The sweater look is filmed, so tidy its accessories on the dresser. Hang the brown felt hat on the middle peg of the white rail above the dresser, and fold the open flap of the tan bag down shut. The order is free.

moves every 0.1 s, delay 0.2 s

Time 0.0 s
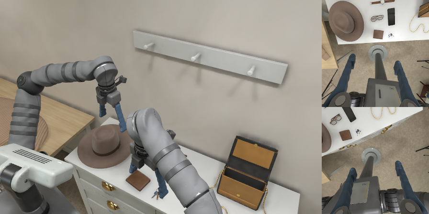C539 R493678368500600500574500433124e534644302 L453678441500600500574500433124e374637455

hold
R501501502501501501500
R504503504503503504500
R509508509507506509500
R515514516513510515496
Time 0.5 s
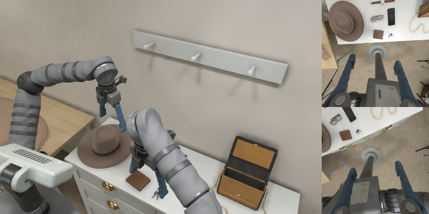C539 R493678368500600500574500433124e534644302 L453678441500600500574500433124e374637455

R520519522518514521500
R525522528522518526500
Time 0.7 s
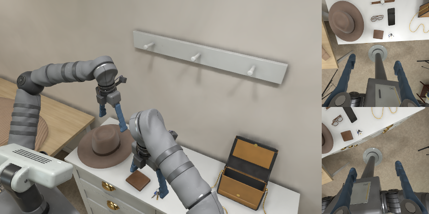C539 R493679369497600503572505431124e536647301 L453678441500600500574500433124e374637455

R528524531524520530500
R531526533526521532496
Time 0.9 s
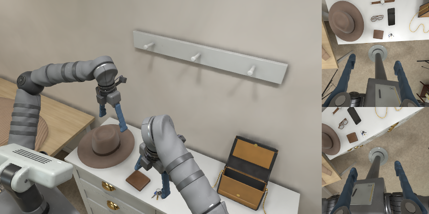C539 R496682372487598512567517427120e540654298 L453678441500600500574500433124e374637455

R532526533527522532500
R533525533527522532500
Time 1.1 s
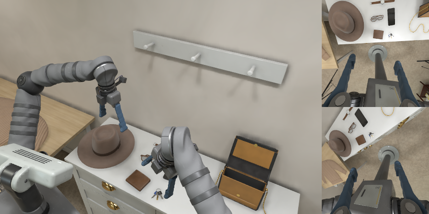C539 R500686377474593526555536425120e544666292 L453678441500600500574500433124e374637455

R533524533527522532500
R534524534527522533496
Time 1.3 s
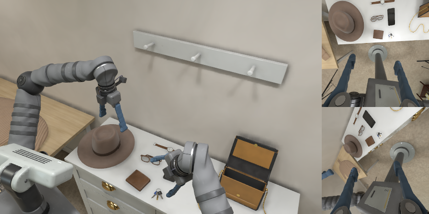C539 R505690382463583542538555426116e546677284 L453678441500600500574500433124e374637455

R535523533527522533500
R536523532527522532500
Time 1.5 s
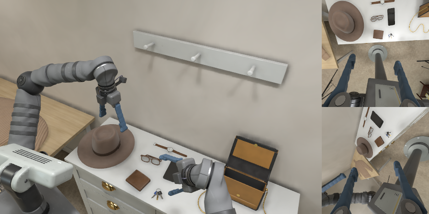C539 R510694387455569557519570431116e546687276 L453678441500600500574500433124e374637455

R535522530526522530500
R534521528524521528500
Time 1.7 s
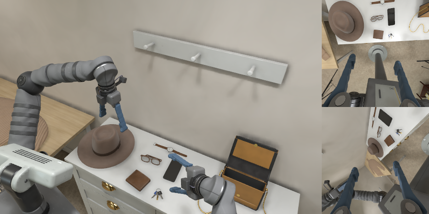C539 R515697393452551571498581441112e543694268 L453678441500600500574500433124e374637455

R530518523519518523500e494515490
R524515517514514517497
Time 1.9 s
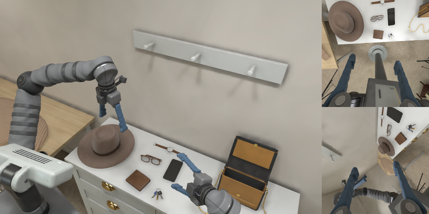C539 R520701398453532582478586454112e541698263 L453678441500600500574500433124e374637455

R516510510508509510497
R508506505504505505497
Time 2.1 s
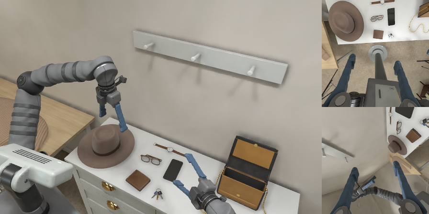C539 R525703402458515590462587468112e540701261 L453678441500600500574500433124e374637455

hold
R501501501501501501500
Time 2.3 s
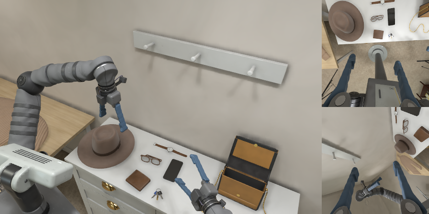C539 R528705404463507593454585475110e540703261 L453678441500600500574500433124e374637455

hold
hold
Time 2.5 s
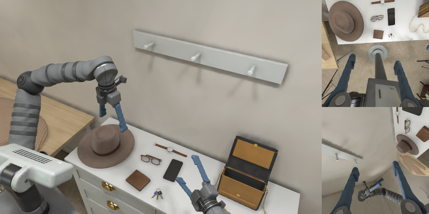C539 R529706404464505593452585477109e539703261 L453678441500600500574500433124e374637455

hold
hold
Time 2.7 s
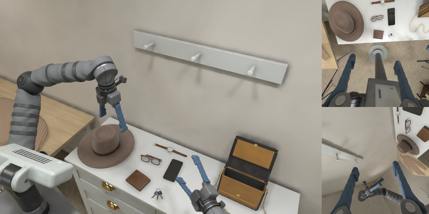C539 R529706404465505593452585478109e539703261 L453678441500600500574500433124e374637455

hold
R501500502500501501500
R505500507500502502500
R512501513500505505500
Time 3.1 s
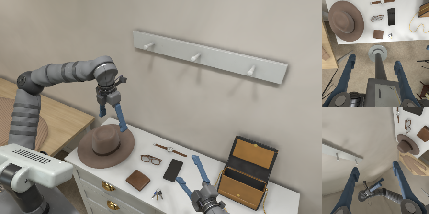C539 R529706404465504593452585478109e539703261 L453678441500600500574500433124e374637455

R520502521499508507500
R528504528499512510500
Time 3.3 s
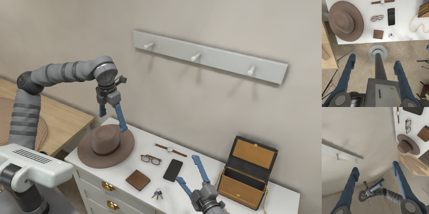C539 R529706405465504594451584478109e540703261 L453678441500600500574500433124e374637455

R535506535499515513500
R541510541498518516500
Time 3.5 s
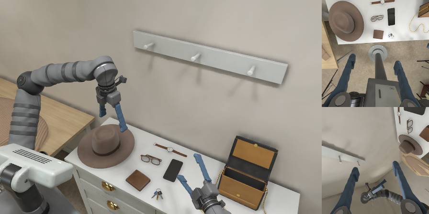C539 R532706407468503595447583480109e541704263 L453678441500600500574500433124e374637455

R548515545498521519500
R552519548497524520500
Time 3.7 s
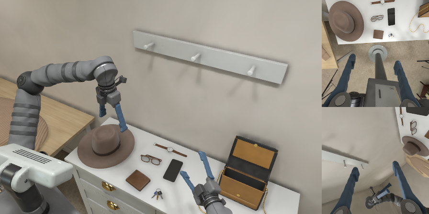C539 R537707412475502597441579483109e542706267 L453678441500600500574500433124e374637455

R555524550497526522500
R556530550496528522500e513508551
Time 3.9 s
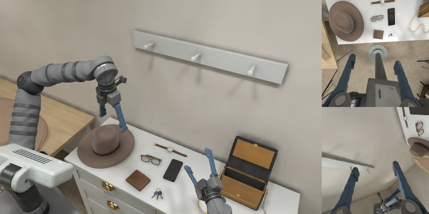C539 R544709419485501599432573489109e544707272 L453678441500600500574500433124e374637455

R556535549496530523500e511509556
R554540546495532522500e509508559
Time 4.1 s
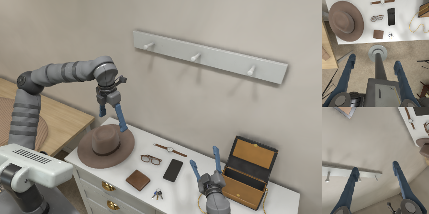C539 R552712427497502600423564497109e547709279 L453678441500600500574500433124e374637455

R550543542494533521500e506505562
R545544536494533519500e503503564
